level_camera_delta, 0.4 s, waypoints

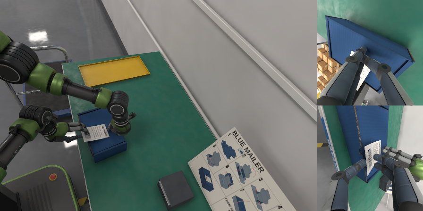R -210 798 457, 66 65 38, 56 -76 32, 15, tips 0 -17 145, 12 16 146, -12 16 147. L -81 819 496, -31 90 29, 64 43 -64, 0, tips 0 -18 140, 12 -17 157, -12 -20 157. Base. Camera 913, 12 76 63, 99 -16 0

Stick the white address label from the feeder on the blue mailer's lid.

R501500500500500500501t500499501i500500500m500500500 L499504501499500500500t500486489i500526493m500505499 B500500500
